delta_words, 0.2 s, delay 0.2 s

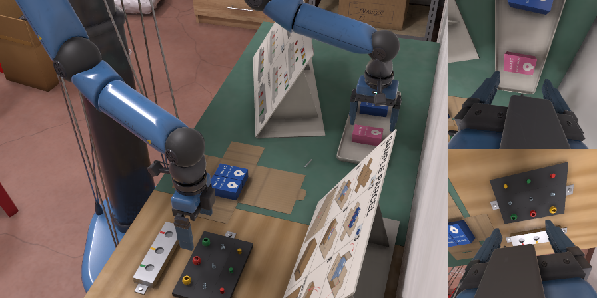R -117 918 832, 0 100 0, -36 0 -93, 94. L 328 931 1181, 0 100 0, 94 0 -34, 91. Base. Camera 1012, -4 65 76, 100 6 0

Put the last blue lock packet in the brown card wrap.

R right 0 L right 36 down 5 away 102 tipaway 0 open 3 B500500500
